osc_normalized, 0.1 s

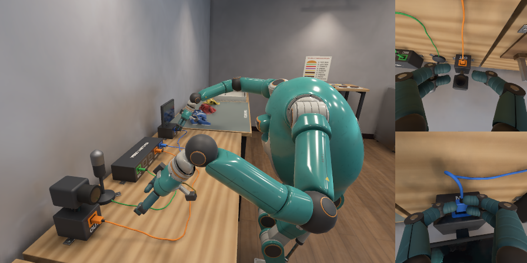R 655 -298 48, 45 15 -88, -9 99 12, 11, tips 0 -15 130, 12 11 130, -12 16 133. L 503 539 147, 67 -9 -73, 5 100 -7, 35, tips 0 26 129, 12 -25 130, -12 -26 131. Base. Camera 269 982 518, 19 -92 -34, -98 -20 0

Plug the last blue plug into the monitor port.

[0.005, -0.002, 0.001, 0.000, 0.000, 0.000, 1.00, 0.000, -0.023, 0.023, 0.000, 0.015, 0.009, 0.000, 0.026, 0.017, 0.000, 0.000, 0.000, 0.000, 0.000, 0.000, 0.45, 0.000, 0.000, 0.000, 0.000, 0.000, 0.000, 0.000, 0.000, 0.000, 0.000, 0.000, 0.000]
